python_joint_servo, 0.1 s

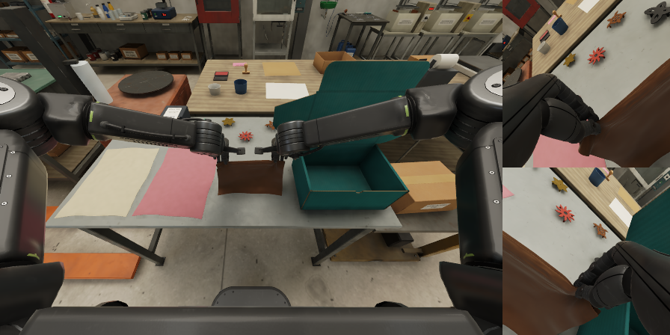R joints 110 30 -123 114 -124 61 -83, 524 -82 147, 0 0 -100, 100 0 0, 0, tips 12 37 104, 19 45 106, 3 43 106, -11 38 102, -23 40 92. L joints 107 33 -119 115 55 -64 94, 523 90 147, 0 0 -100, -100 0 0, 0, tips 14 -31 105, 18 -42 106, 4 -38 104, -10 -38 103, -23 -40 92. Torso joints 760. Base. Head 0 50. Camera 132 0 576, 64 0 -77, 0 -100 0
right.servo_j([1.925, 0.529, -2.138, 1.991, -2.164, 1.068, -1.446])
right.gripper.move(0.000)
right.move_thumb(0.012, 0.037, 0.104)
right.move_index(0.019, 0.045, 0.106)
right.move_middle(0.003, 0.043, 0.106)
right.move_ring(-0.011, 0.038, 0.102)
right.move_little(-0.023, 0.040, 0.092)
left.servo_j([1.873, 0.584, -2.075, 2.006, 0.956, -1.113, 1.648])
left.gripper.move(0.000)
left.move_thumb(0.014, -0.031, 0.105)
left.move_index(0.018, -0.042, 0.106)
left.move_middle(0.004, -0.038, 0.104)
left.move_ring(-0.010, -0.038, 0.103)
left.move_little(-0.023, -0.040, 0.092)
torso.move(0.760)
base.move(0.000, 0.000, 0.000)
head.move(0.002, 0.873)

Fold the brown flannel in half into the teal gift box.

right.servo_j([1.994, 0.552, -2.107, 2.038, -2.083, 1.104, -1.478])
right.move_thumb(0.019, 0.075, 0.077)
right.move_index(0.015, 0.018, 0.092)
right.move_middle(0.004, 0.031, 0.099)
right.move_ring(-0.010, 0.039, 0.102)
left.servo_j([1.938, 0.606, -2.043, 2.050, 1.035, -1.152, 1.617])
left.move_thumb(0.020, -0.074, 0.076)
left.move_index(0.014, -0.016, 0.091)
left.move_middle(0.005, -0.029, 0.098)
